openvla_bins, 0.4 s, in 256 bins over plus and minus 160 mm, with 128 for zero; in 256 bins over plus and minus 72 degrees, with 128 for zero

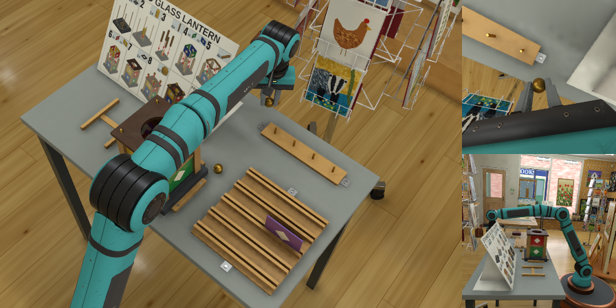R 107 -149 1445, -4 56 83, -100 -4 -3, 24. Camera 1172, 4 -56 -83

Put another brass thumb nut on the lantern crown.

127 107 79 122 124 121 0
